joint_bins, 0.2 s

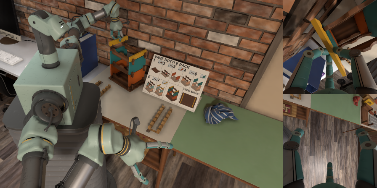R joints 53 81 -25 141 113 -92 137, 408 -306 397, 61 26 -75, 56 -81 18, 142, tips 0 -82 147, 71 41 147, -71 41 147. L joints 102 103 -82 81 -143 124 -112, 251 740 328, 12 12 -99, 71 -70 0, 6, tips 0 17 145, 7 -5 142, -6 -5 142. Torso joints 496. Base. Camera 323 -710 1020, 7 76 -64, 100 -4 6

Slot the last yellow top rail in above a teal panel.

128 128 128 128 128 128 128 255 128 128 128 128 128 128 128 128 128 127 128 128 128 130 126 129 5 128 124 126 128 128 128 128 128 128 128 128 128 128
